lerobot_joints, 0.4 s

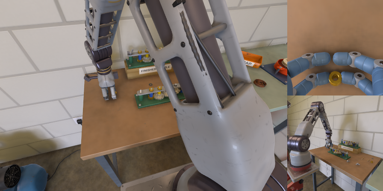R joints -23 36 108 0 37 25, 788 209 -1, 0 0 -100, 100 -4 0, 3, tips 18 -14 128, 18 5 126, -18 15 131, -18 -15 130. Torso joints 377. Base. Head -15 48. Camera 300 169 497, 65 -18 -74, -26 -97 0
{"j1.pos": -22.9, "j2.pos": 35.7, "j3.pos": 107.6, "j4.pos": 0.0, "j5.pos": 36.6, "j6.pos": 25.4, "grip.pos": 2, "thumb_x.pos": 18.2, "thumb_y.pos": -13.8, "thumb_z.pos": 127.8, "index_x.pos": 18.4, "index_y.pos": 5.2, "index_z.pos": 125.8, "middle_x.pos": -18.4, "middle_y.pos": 15.1, "middle_z.pos": 130.5, "ring_x.pos": -18.4, "ring_y.pos": -15.1, "ring_z.pos": 130.4, "t1.pos": 377.0, "forward.pos": 0.0, "left.pos": 0.0, "turn_left.pos": 0.0, "pan.pos": -15.2, "tilt.pos": 47.5}

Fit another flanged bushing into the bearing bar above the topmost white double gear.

{"j1.pos": -22.2, "j2.pos": 34.0, "j3.pos": 107.8, "j4.pos": 2.5, "j5.pos": 37.6, "j6.pos": 22.7, "grip.pos": 1, "thumb_x.pos": 18.2, "thumb_y.pos": -13.4, "thumb_z.pos": 127.5, "index_x.pos": 18.4, "index_y.pos": 4.0, "index_z.pos": 125.2, "middle_x.pos": -18.4, "middle_y.pos": 4.0, "middle_z.pos": 124.9, "ring_x.pos": -18.4, "ring_y.pos": -4.1, "ring_z.pos": 124.8, "t1.pos": 377.0, "forward.pos": 0.0, "left.pos": 0.1, "turn_left.pos": 0.0, "pan.pos": -15.2, "tilt.pos": 47.5}
